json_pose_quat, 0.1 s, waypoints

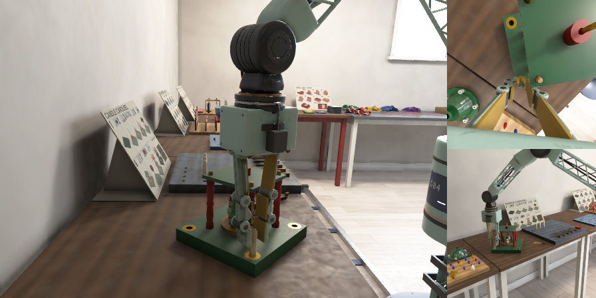R 831 448 84, 0 0 -100, -86 -52 0, 28. Camera 917 1035 381, -4 -97 -22, -100 3 3
{"arm": {"position": [0.831, 0.448, 0.084], "rotation": [0.002, 0.871, -0.492, 0.000], "gripper": 0.028}}

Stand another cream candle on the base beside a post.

{"arm": {"position": [0.831, 0.448, 0.097], "rotation": [-0.003, 0.871, -0.491, -0.003]}}
